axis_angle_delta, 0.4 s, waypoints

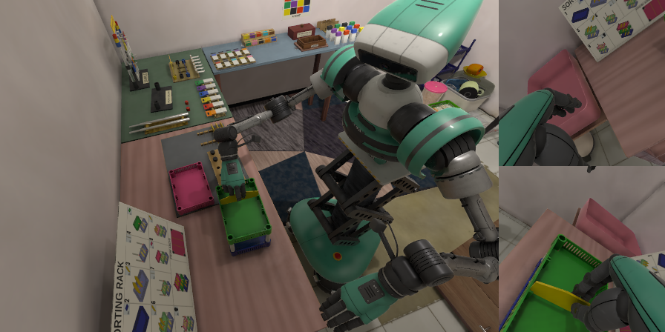R 549 -14 161, 1 13 -99, 16 98 13, 0, tips 15 39 124, 24 52 126, 6 53 125, -10 43 56, -22 42 51. L 426 418 236, 0 -1 -100, -100 1 0, 96, tips 15 12 123, 21 -106 124, 4 -106 125, -13 -107 122, -28 -104 102. Base. Camera 668 486 907, -20 -62 -76, -94 35 -4

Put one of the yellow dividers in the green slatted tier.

right position: 0.0 0.0 -0.4; thumb: 0.2 1.0 -0.4; index: -0.2 -0.5 -0.2; middle: 0.0 -0.4 -0.2; ring: 0.0 0.0 0.0; little: 0.0 0.0 0.0
left position: -0.1 0.0 -0.1; rotation: 0.64 -0.28 0.72 0.7
base: 0.0 0.0 0.0
